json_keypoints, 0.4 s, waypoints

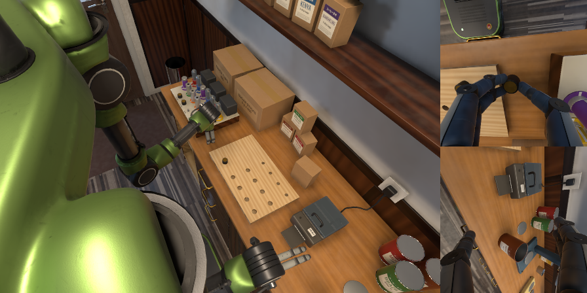R 361 -248 207, 68 -7 -73, 73 -8 68, 126, tips 0 -75 146, 12 74 147, -12 74 147. L 400 390 74, -1 -7 -100, 17 98 -8, 15, tips 0 14 143, 12 -19 146, -12 -17 147. Base. Camera 143 -291 996, 25 53 -81, 90 -44 -2
{"right": {"points": [280.3, -240.1, 294.6, 308.1, -242.8, 156.9, 414.8, -253.8, 256.2], "thumb": [0.0, -74.9, 145.6], "index": [11.5, 73.7, 146.7], "middle": [-11.5, 73.7, 146.7]}, "left": {"points": [401.1, 399.1, 193.6, 402.8, 407.5, 72.6, 396.7, 372.9, 75.3], "thumb": [0.0, 14.4, 143.3], "index": [11.5, -18.5, 146.0], "middle": [-11.5, -17.3, 146.7]}, "base": [0.0, 0.0, 0.000]}

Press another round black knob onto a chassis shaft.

{"right": {"points": [280.5, -239.7, 294.6, 308.3, -242.4, 157.0, 414.9, -253.5, 256.2], "index": [11.5, 73.6, 146.8], "middle": [-11.5, 73.6, 146.8]}, "left": {"points": [391.0, 557.1, 233.4, 391.2, 558.9, 113.0, 386.7, 538.8, 114.4], "thumb": [0.0, -11.5, 129.4], "index": [11.5, 6.4, 135.0], "middle": [-11.5, 8.2, 134.7]}}
